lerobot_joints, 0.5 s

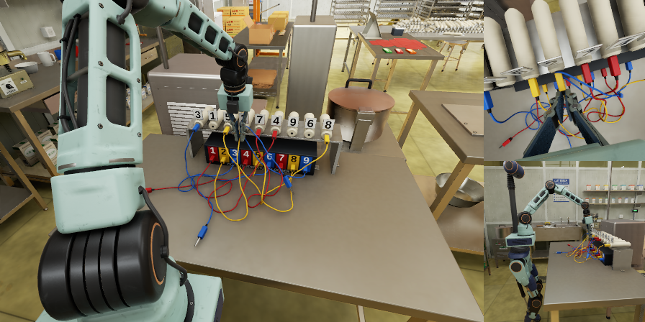R joints -19 39 -35 92 31 47 -23, 611 -58 1026, 19 -2 -98, -8 -100 0, 6. Torso joints 424. Base. Camera -110 -181 1465, 79 13 -60, 14 -99 -3
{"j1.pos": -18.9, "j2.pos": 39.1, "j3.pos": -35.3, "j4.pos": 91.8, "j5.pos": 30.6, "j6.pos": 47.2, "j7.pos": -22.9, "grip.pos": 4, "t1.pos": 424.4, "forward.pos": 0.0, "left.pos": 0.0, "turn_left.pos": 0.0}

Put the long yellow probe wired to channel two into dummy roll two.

{"j1.pos": -18.6, "j2.pos": 39.8, "j3.pos": -34.9, "j4.pos": 90.5, "j5.pos": 31.2, "j6.pos": 45.6, "j7.pos": -22.8, "grip.pos": 0, "t1.pos": 424.3, "forward.pos": 0.0, "left.pos": 0.0, "turn_left.pos": 0.0}
